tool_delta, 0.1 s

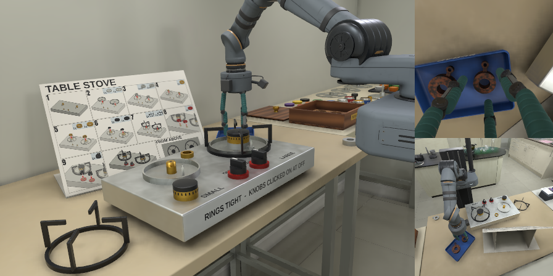R 87 304 1147, 0 100 0, 43 0 -90, 62. Camera 356, -1 27 96, 100 5 0

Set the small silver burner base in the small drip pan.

R534520489500500499507
